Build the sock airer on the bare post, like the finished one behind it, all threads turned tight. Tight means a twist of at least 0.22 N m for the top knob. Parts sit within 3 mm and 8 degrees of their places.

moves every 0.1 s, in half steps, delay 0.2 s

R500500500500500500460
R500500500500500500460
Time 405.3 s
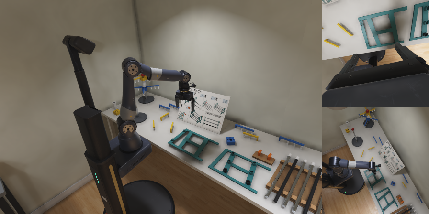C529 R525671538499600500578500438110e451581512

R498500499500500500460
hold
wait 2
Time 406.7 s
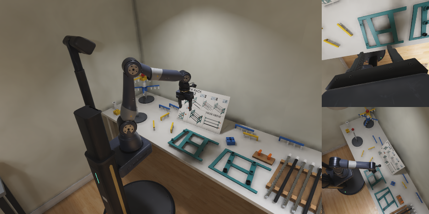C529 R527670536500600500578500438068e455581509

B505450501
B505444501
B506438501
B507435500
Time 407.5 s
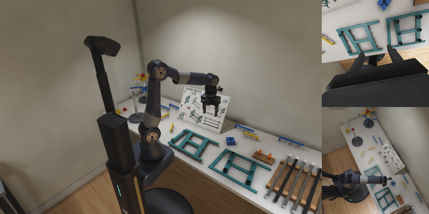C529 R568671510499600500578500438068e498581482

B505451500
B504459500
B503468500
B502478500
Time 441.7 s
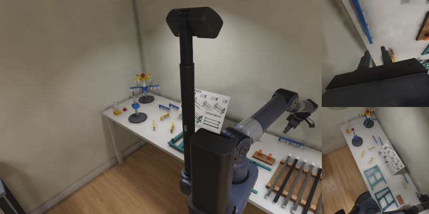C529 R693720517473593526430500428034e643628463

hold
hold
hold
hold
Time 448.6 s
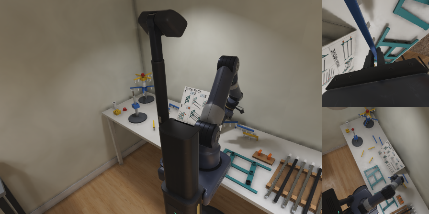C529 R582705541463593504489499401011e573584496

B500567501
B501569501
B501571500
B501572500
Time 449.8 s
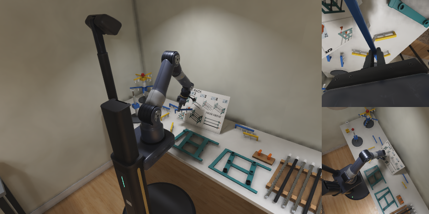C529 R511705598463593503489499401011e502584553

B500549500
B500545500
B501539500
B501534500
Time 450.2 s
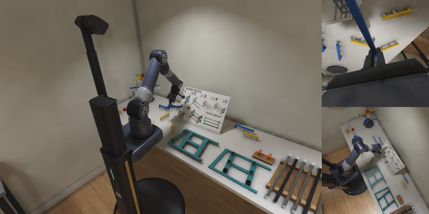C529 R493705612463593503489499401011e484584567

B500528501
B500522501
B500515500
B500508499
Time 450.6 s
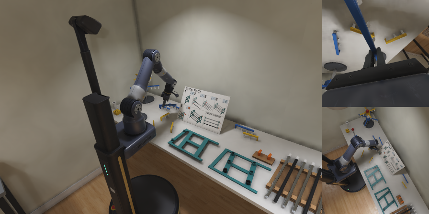C529 R483705620463593503489499401011e474584575

hold
hold
hold
hold
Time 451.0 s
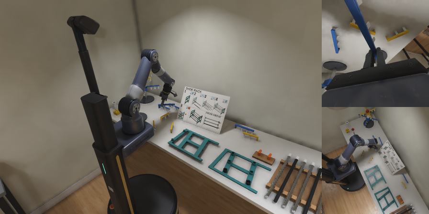C529 R482705621463593504489499401011e473584576

R478492507500492500500
R455486520500482500500
R429478532500472500500
R409472540500466500500
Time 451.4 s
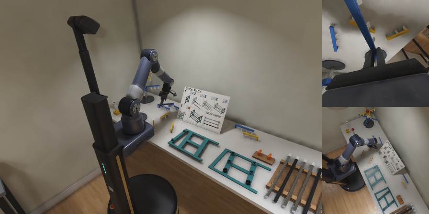C529 R477704623463593501495499400011e470584577

R401468546500464500500
R399468547502462501500
R400468547502462501500
R401470546499462502500
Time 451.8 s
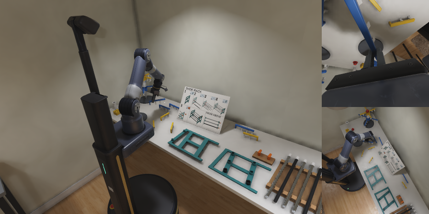C529 R456698634465593491523499403011e457583583

R404472542499462502500
R414478539502466501500
R439500527502476501500
R473524511499488502500
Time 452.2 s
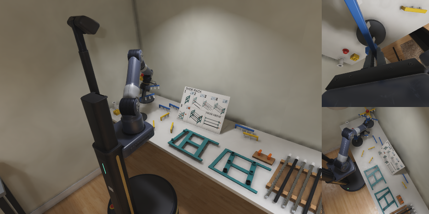C529 R435692644468593481549499413011e444586588

R493522502
hold
hold
R501498498
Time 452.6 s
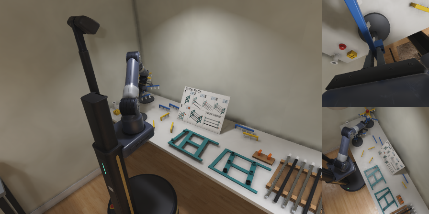C529 R432696646469593479554499416011e443589592

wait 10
R498504495
R496510492501498498500
R498516493
R499518496
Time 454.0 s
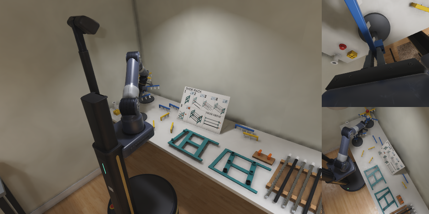C529 R431697645469593479554499416011e442589592

R501520498
R501524498
R501528498
R501528498
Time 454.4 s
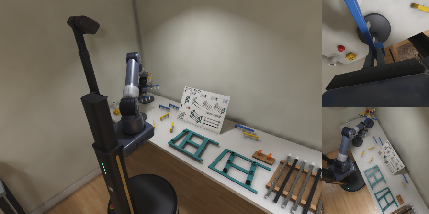C529 R431701645470593479555499416011e442592594

R501516498
hold
hold
R501498498500500500514
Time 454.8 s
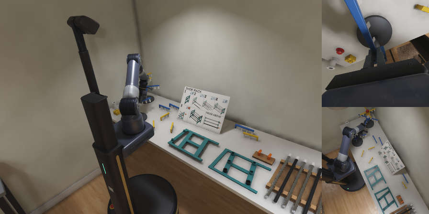C529 R431706645470593479555499416011e442594595

hold
hold
hold
R504488499
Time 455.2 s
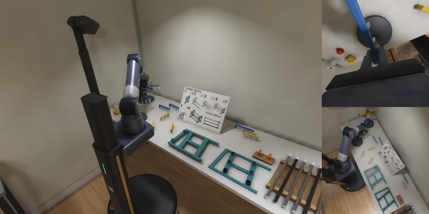C529 R431706645469593479555499416025e443594595

R511466504
R529448514502508501509
R555438526502522501500
R575454533500536500500
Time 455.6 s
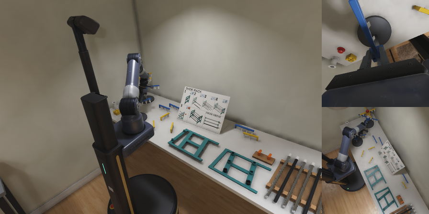C529 R434700647469593480553500415025e444591593

R590482540500550500500
R598506541499558502500
R602516542500562500500
R602522542502562501500
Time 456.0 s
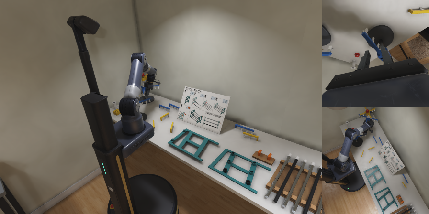C529 R453695656464593492520499402034e455593593

R598528541502560501500
R597532539503558499500
R595536538501556498500
R595540538500558500500
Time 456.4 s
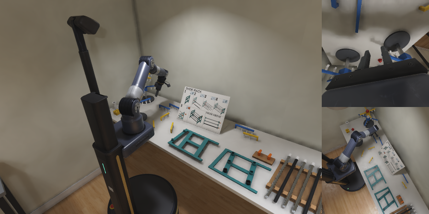C529 R475701665464593509474499403034e467601594

R593544537503556499500
R589550536503552499500
R580558533503548499500
R562562524503536499500
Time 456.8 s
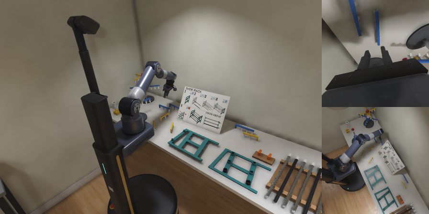C529 R496711673471593523436499423034e477614596

R532556511501518498500
R509538503501506498500
R500514500
hold
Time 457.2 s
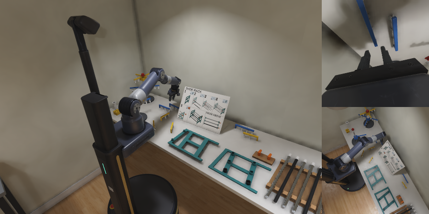C529 R505723677476593528424500435034e481625598

R499498497500500500500
hold
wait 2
R499514497
R497532497
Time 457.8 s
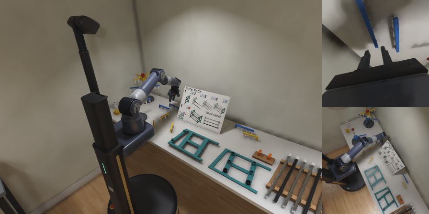C529 R504724677476593529424500436034e481626598

R497544497498500499500
R499544497
R499540497
R499532497
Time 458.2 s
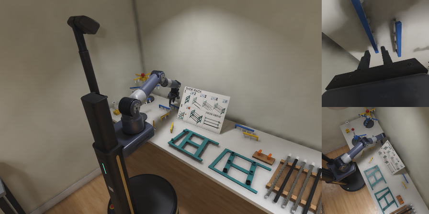C529 R504733677476593528424500435034e481632599

R501516498
hold
hold
R499498497500500500466
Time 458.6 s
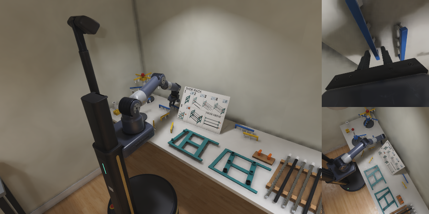C529 R504737677476593528424500435034e481636600

hold
hold
hold
hold
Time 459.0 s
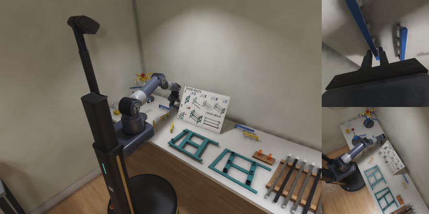C529 R504737677476593528424500435012e481636600

hold
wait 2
R501476498
R499448497500498500500
R493420489500488500500
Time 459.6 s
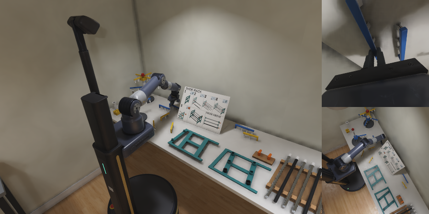C529 R504736677476593528424500435011e481634600

R485408476500476500500
R476422455500456500500
R464444439500436500500
R461456431500426500500
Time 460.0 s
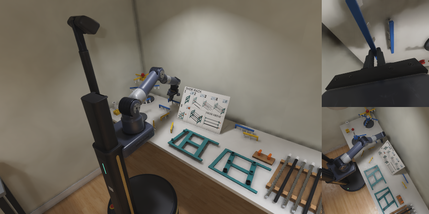C529 R501718672472593523437500422011e480619596

R461464431498426499500
R461468431498426499500
R463466432498424499500
R463466430500424500500
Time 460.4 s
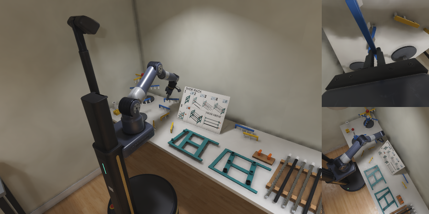C529 R492710657464593505488501401011e477608593

R463466430500426500500
R465466430498426499500
R467466431498426499500
R467466431498424499500
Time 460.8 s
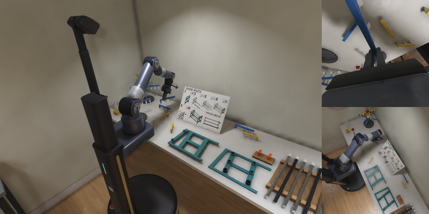C529 R484703642468593485543501410011e471598590

R467466431498426499500
R468468434500426500500
R470468436500426500500
R468468442498426499500
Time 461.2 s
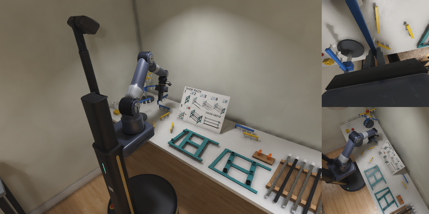C529 R477695627481593470586500448011e462587585

R465470449498426499500
R461474454500426500500
R458476462500428500500
R456478469500428500500
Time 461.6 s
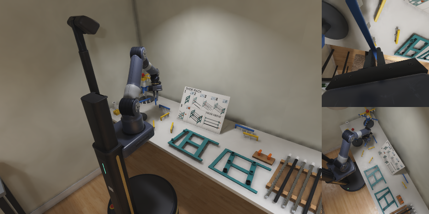C529 R469689616501593464600500503011e451577578

R453482477498428499500
R449486482498426499500
R446488489499426502500
R443490499499428502500
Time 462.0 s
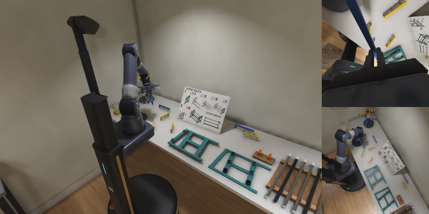C529 R458685611521593469583500556011e440570570

R438494508500428500500
R433498515500428500500
R429500520499428502500
R426504529499428502500
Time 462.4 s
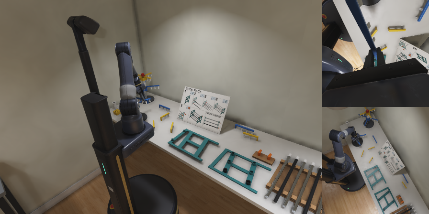C529 R445684613533593484540501592011e431567565

R423508538502428501500
R415512548502426501500
R414514552500428500500
R419518554500436500500
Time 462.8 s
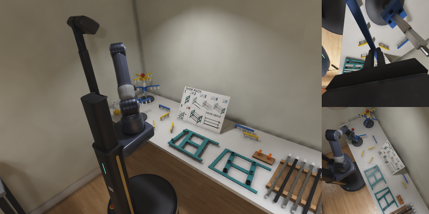C529 R427686622536593504485501599011e422568565

R430522547499444502500
R455530531501464503500
R481536512502484501500
R497524503
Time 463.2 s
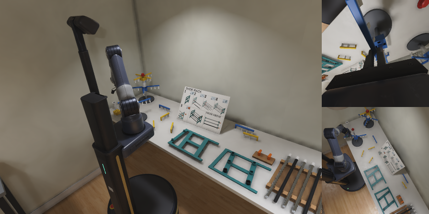C529 R412692632532593518447502585011e415573570

hold
hold
hold
hold
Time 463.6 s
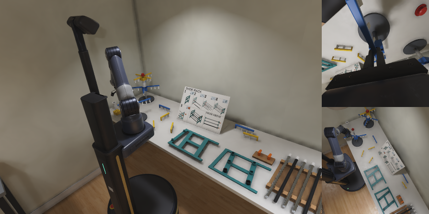C529 R412695632531593519445501584011e414574572

hold
R501500498
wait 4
R504506499
R506514500501500503500
R504518499
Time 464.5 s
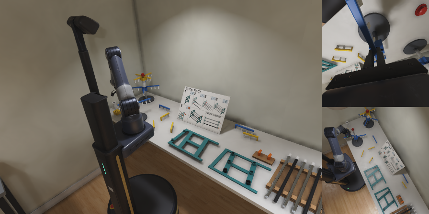C529 R412695632531593519445501584011e414575572

R503518499
R503522499
R503526499
R501530498
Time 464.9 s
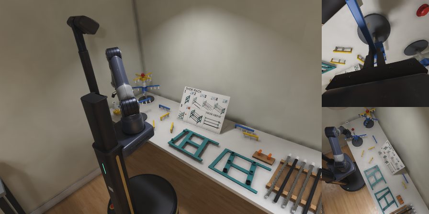C529 R413700632531593519445501584011e413577575

R501530498
R501518498
hold
hold
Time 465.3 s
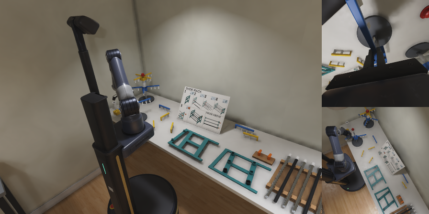C529 R413706632531593519445501584011e412580578

hold
R501502498500500500514
hold
hold
R503498499
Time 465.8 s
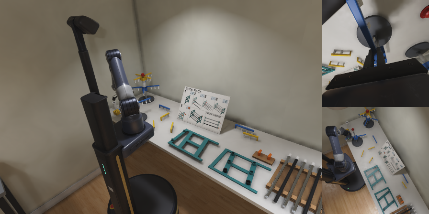C529 R413706632531593520445501584016e411580579

R498486495
R491464490
R495444477499508502509
R513430458499526502500
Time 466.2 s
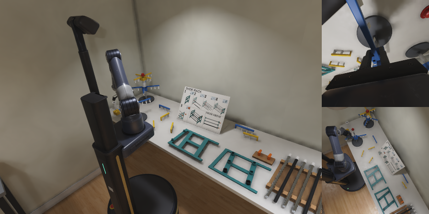C529 R412704632531593520445501584025e412578576

R540438446500546500500
R569466444500562500500
R588488449500572500500
R596498458500576500500
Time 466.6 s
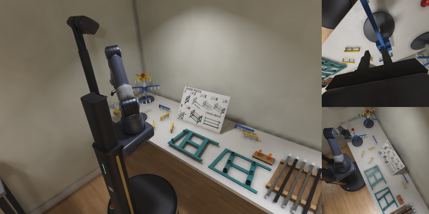C529 R417691623534593512468500595034e418570567

R594504470500574500500
R594510474498574499500
R591514482498574499500
R592518486500576500500
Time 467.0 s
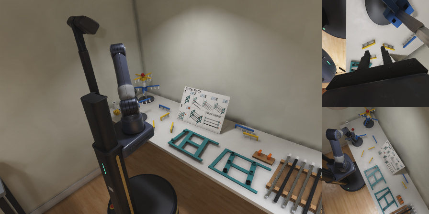C529 R437691614535593491524500597034e428570569

R593520490500574500500
R593522495501574498500
R591524500501574498500
R592526503500574500500
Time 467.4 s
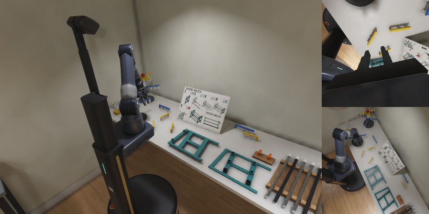C529 R457695612524593473573501568034e441575577

R592528505500572500500
R585528505500570500500
R570522506500558500500
R551514505500540500500
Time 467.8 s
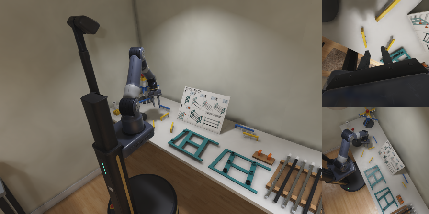C529 R477702613506593464598501518034e458583583

R529508502501524498500
hold
hold
hold
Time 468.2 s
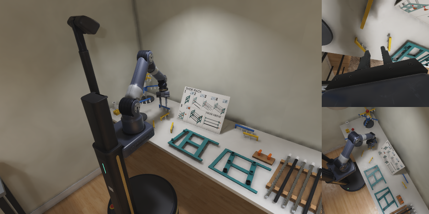C529 R487705614496593463599500490034e465587584

hold
hold
B501494500
B502484500
B503473500
